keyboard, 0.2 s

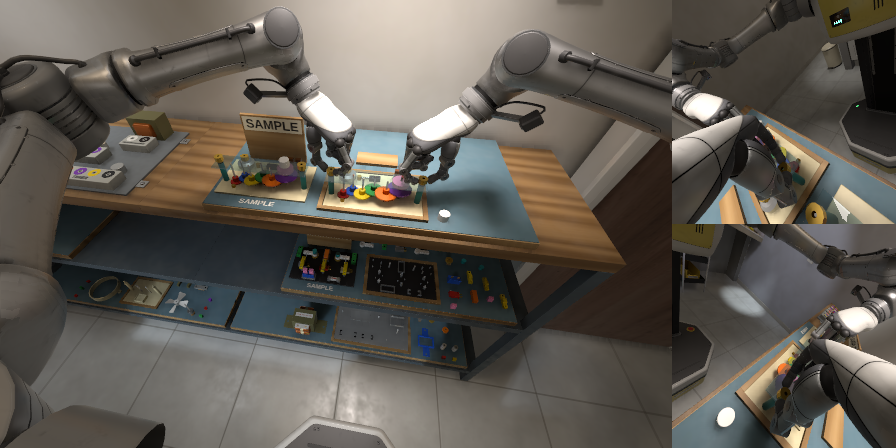R 175 353 440, 0 100 1, -100 0 -8, 8, tips 17 34 122, 18 68 123, 7 47 79, -11 43 71. L -13 350 472, 0 100 1, -85 0 53, 3, tips 18 -39 122, 18 -68 123, 7 -47 70, -11 -45 62. Base. Camera 1296, 0 74 68, 100 0 0

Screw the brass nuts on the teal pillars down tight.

R> r1 q20 x5 thumb 0 -1 0 index 0 -2 0 L> r1 e22 x1 thumb 0 7 2 index -1 -7 3 middle 0 0 2 ring 0 0 2
